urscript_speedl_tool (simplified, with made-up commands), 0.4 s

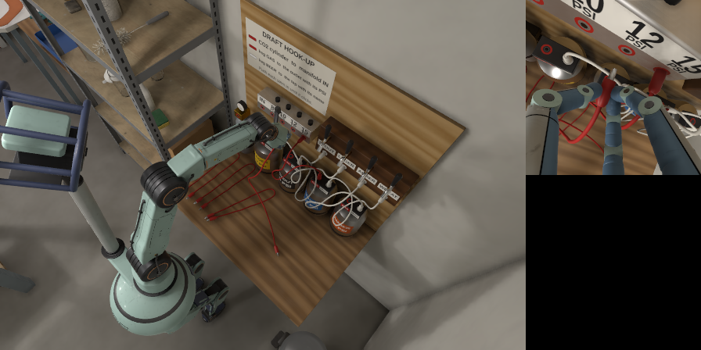R 84 1059 755, 37 84 40, 72 1 -69, 6, tips 0 -23 145, 6 1 148, -3 2 147. Base. Camera 1444, 0 87 49, 100 0 0

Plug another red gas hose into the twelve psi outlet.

speedl(in_tool([0.000, 0.000, 0.000, 0.00, 0.00, 0.00]), a=5)
rq_move(207)
set_thumb([0.000, 0.000, 0.000])
set_index([0.000, 0.000, 0.000])
set_middle([0.000, 0.000, 0.000])
set_base([0.000, 0.000, 0.000])
